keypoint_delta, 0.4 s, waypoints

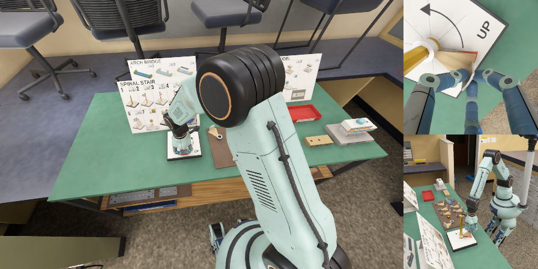R -92 653 367, 1 100 2, 13 2 -99, 8, tips 0 -13 146, 9 7 145, -9 8 145. Base. Camera 726, 0 81 58, 100 0 0

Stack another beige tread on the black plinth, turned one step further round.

R535454492520498525483500474t500487502i512506501m487505502
